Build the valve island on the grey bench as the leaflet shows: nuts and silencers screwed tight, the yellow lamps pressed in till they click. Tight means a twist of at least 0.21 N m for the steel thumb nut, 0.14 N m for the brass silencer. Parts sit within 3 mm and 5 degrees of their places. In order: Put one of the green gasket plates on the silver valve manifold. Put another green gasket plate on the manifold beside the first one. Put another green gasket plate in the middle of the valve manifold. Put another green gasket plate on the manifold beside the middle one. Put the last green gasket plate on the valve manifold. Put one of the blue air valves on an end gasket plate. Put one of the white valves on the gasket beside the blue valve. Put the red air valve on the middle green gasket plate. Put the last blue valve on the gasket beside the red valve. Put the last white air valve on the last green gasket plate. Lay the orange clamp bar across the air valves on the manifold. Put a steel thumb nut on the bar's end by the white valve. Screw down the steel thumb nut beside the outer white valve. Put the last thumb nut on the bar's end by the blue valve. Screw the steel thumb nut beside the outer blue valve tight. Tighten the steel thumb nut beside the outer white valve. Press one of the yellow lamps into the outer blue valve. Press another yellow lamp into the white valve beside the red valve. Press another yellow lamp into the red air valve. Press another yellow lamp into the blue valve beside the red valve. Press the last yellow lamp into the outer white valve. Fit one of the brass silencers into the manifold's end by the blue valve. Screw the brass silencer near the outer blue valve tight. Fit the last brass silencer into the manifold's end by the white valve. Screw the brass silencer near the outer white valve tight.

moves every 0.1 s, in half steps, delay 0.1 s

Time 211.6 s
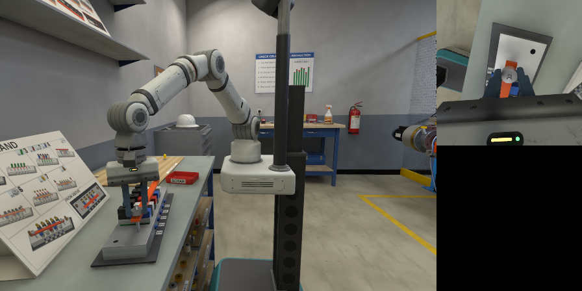C510 R455566380500600501404500471026e497468454

R500500500500616500500
R500500500500614500500
R500500500500614500500
R498500501500616500500
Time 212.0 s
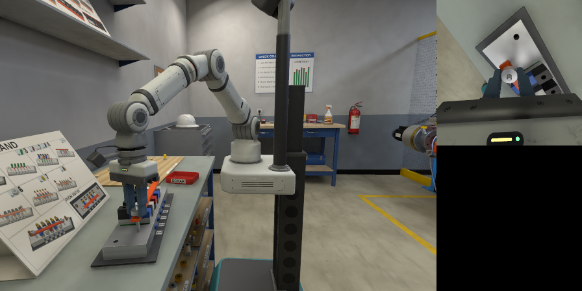C510 R455566380500600501415499553026e497468454

R498500501500618500500
R498500501500618500500
R498500501500616500500
R500500500500616500500
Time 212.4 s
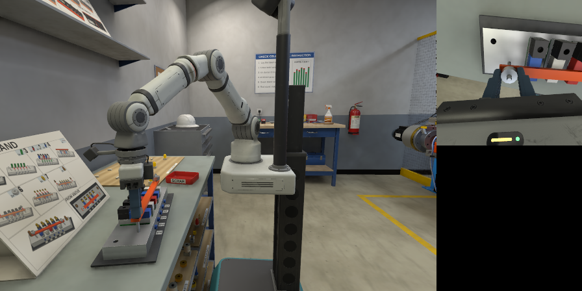C510 R455566380500600501485499599026e497468454

R500500500500618500500
R500500500500618500500
R500500500500616500500
R500500500500608500500
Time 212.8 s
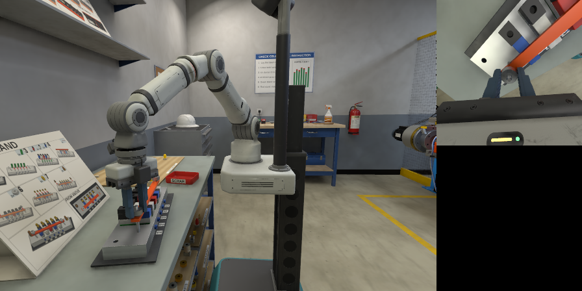C510 R455566380500600501565500576028e497468454

R500500500500568500500
R500500500500526500500
hold
hold
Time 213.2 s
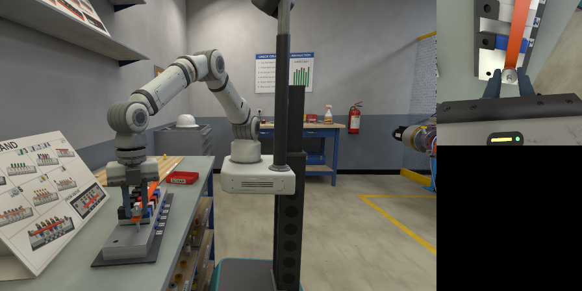C510 R455566380500600501594500534027e497468454

R500500500500528500500
R500500500500554500500
R500500500500542500500
hold
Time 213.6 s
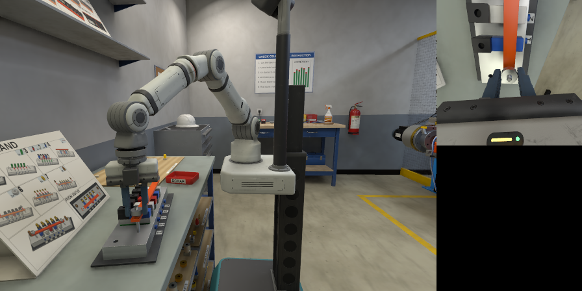C510 R455566380500600501599500515028e497468454

hold
R500500500500500500514
R500500500500500500508
hold
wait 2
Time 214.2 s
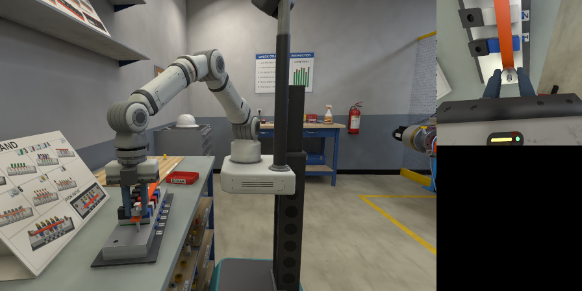C510 R455566380500600501600500508027e497468454

hold
R500496500
R500476500
R500454503500496500500
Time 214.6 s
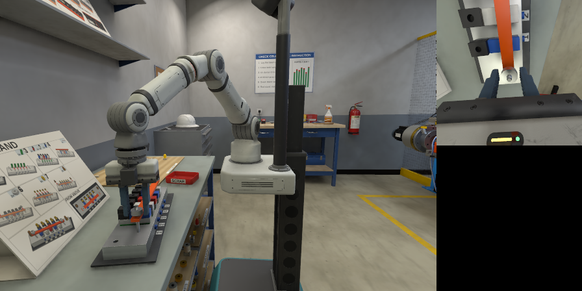C510 R455566380500600501600500508035e497468454

R499446514500476500500
R497450530500452500503
R497466548500424500500
R496482559500402500500
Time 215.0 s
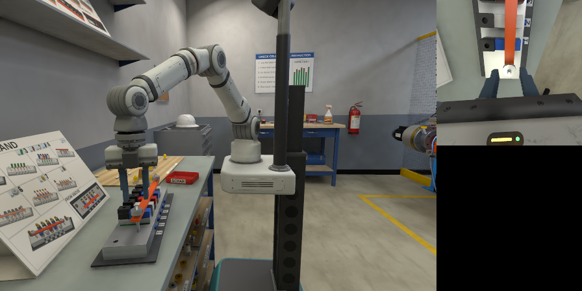C510 R455556383500600501597500526037e498463459

R494492563500392500500
R494498563500390500500
R496498565500390500500
R496498565503390500500
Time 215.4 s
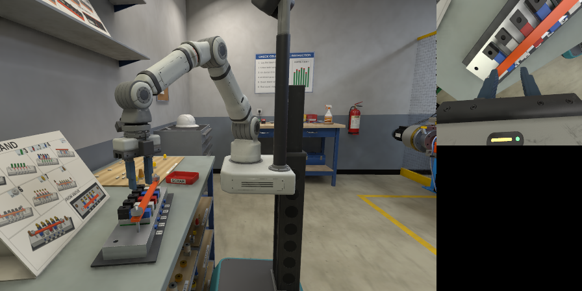C510 R454553396500600500551500586038e500454467

R496498565503390500500
R494500563500390500500
R494500563500390500500
R494498563500390500500
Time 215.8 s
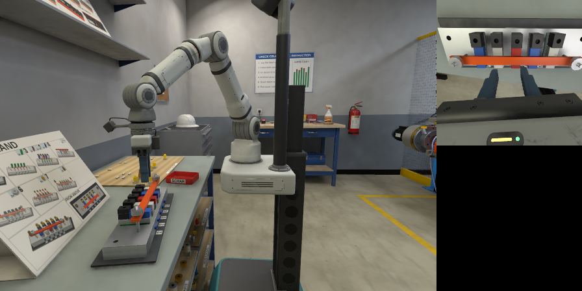C510 R452553410500600500472500596038e501448476

R497498564502390499500
R497498564501392502500
R496500565501390502500
R494500563500390500500
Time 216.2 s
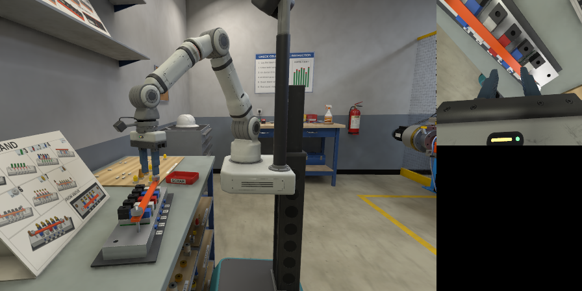C510 R451553424500600500411500545038e502443484

R494500563502392499500
R495502561500394500500
R496508554501404502500
R497514545501420502500
